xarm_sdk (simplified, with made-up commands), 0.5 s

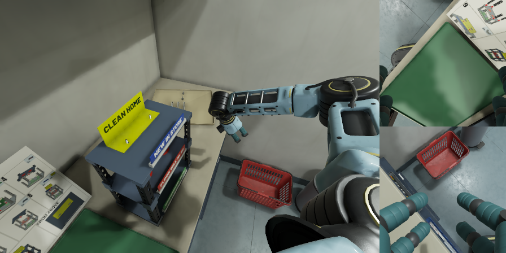R 450 -478 1041, -3 -50 -87, -100 6 0, 29, tips 19 -23 131, 19 23 131, -19 23 131, -19 -22 131. L 332 401 1121, -1 -9 -100, 99 -17 0, 112, tips 19 66 131, 19 -66 131, -19 -66 131, -19 66 131. Base. Head -32 44. Camera 122 -43 1577, 61 -38 -70, -53 -85 0
right.set_servo_cartesian([450.4, -477.5, 1040.9, -179.9, -30.0, -93.4])
right.set_gripper_position(223)
right.move_thumb(18.9, -22.9, 130.8)
right.move_index(18.6, 22.6, 130.6)
right.move_middle(-18.6, 22.8, 130.6)
right.move_ring(-18.6, -22.4, 130.6)
left.set_servo_cartesian([332.2, 400.7, 1121.2, 179.9, 5.2, 80.3])
left.set_gripper_position(850)
left.move_thumb(18.8, 66.4, 130.9)
left.move_index(18.6, -65.9, 130.7)
left.move_middle(-18.6, -66.0, 130.9)
left.move_ring(-18.6, 65.7, 130.8)
base.move(0.0, 0.0, 0.0)
head.move(-31.9, 44.1)

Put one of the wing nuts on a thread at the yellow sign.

right.set_servo_cartesian([422.7, -498.3, 992.6, -180.0, -30.0, -95.7])
right.set_gripper_position(226)
right.move_thumb(18.9, -23.7, 130.8)
right.move_index(18.6, 22.7, 130.5)
right.move_middle(-18.6, 22.9, 130.6)
right.move_ring(-18.6, -22.8, 130.6)
left.set_servo_cartesian([332.3, 400.8, 1121.1, 179.9, 5.2, 80.3])
left.move_thumb(18.8, 66.2, 131.0)
left.move_index(18.6, -66.0, 130.6)
left.move_middle(-18.6, -66.9, 131.3)
left.move_ring(-18.6, 65.8, 130.7)
base.move(0.0, 0.2, 0.0)
